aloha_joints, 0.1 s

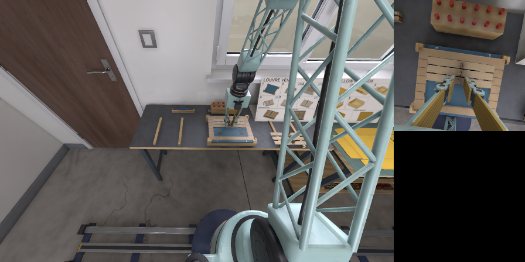R joints 0 34 124 -2 22 2, 654 -9 72, 1 -1 -100, -1 -100 1, 30. Torso joints 13. Base. Head 0 50. Camera 57 210 707, 64 0 -77, 0 -100 0
[0.009, 0.588, 2.157, -0.031, 0.387, 0.028, 0.17, 0.013, 0.000, 0.000, 0.000, 0.000, 0.877]

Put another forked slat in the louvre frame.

[0.010, 0.569, 2.152, -0.030, 0.411, 0.025, 0.17, 0.013, 0.000, 0.000, 0.000, 0.001, 0.877]
